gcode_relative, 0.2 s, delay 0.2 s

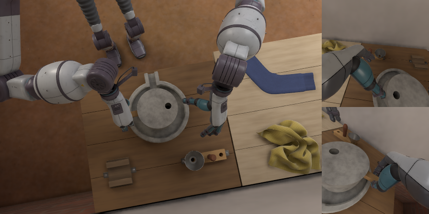R 632 -90 900, -2 1 -100, 99 -16 -2, 16, tips 21 38 153, 29 75 155, 6 75 154. L 743 148 959, -16 -50 -85, -95 -16 28, 119, tips 22 14 151, 30 -130 153, 6 -130 155. Camera 784 -5 1881, -13 5 -99, 38 93 0

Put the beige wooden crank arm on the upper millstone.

T1 G91 G1 X-1.9 Y2.1 Z-0.5 A-0.1 B0.0 C-1.1 S0.9
T2 G91 G1 X0.2 Y-0.6 Z0.0
